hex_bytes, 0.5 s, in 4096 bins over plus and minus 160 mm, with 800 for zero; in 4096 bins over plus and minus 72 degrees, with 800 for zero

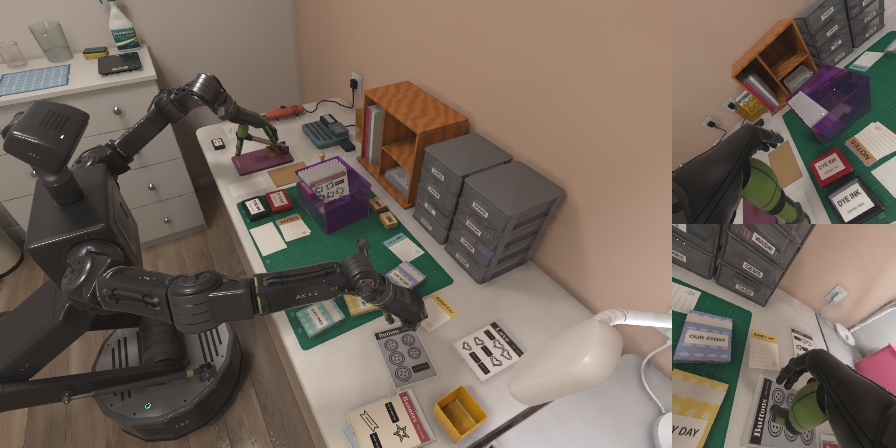R 144 742 458, 1 100 1, 100 -1 5, 28, tips 15 25 124, 24 68 125, 6 69 125, -10 40 67, -21 39 59. L -245 590 958, 0 100 0, -90 0 -44, 96, tips 15 12 123, 21 -106 124, 4 -106 125, -13 -107 122, -28 -104 102. Camera 802, -1 69 72, 100 1 0

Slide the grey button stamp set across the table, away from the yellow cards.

7DF7DC8BF8018008B4B40800800800800800800800800800800800800800800800800800800800800800000800800800800800800800800800800800800800800800
